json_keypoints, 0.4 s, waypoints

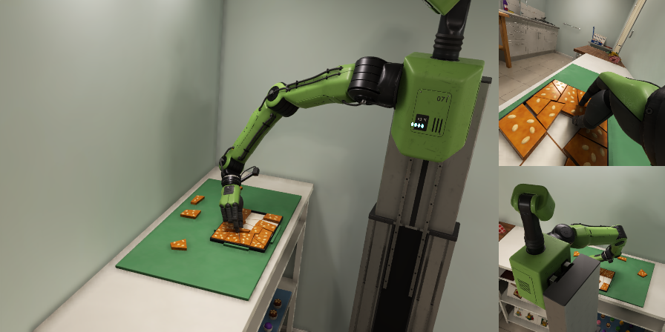R 120 -499 884, 15 35 -92, 95 20 23, 14, tips 16 25 125, 15 64 126, 7 44 68, -10 41 61. Base. Camera 1342 97 1618, -85 -40 -36, -45 89 7
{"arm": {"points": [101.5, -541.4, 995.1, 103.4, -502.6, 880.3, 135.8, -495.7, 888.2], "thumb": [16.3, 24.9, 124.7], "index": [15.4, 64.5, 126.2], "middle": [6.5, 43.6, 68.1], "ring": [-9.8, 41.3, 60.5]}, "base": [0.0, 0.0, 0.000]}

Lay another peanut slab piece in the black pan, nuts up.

{"arm": {"points": [101.5, -541.8, 994.8, 101.8, -503.1, 879.7, 137.1, -495.7, 888.3], "thumb": [16.2, 22.1, 124.7], "index": [15.1, 67.0, 125.9], "middle": [6.5, 43.5, 67.9], "ring": [-9.8, 41.3, 60.4]}}
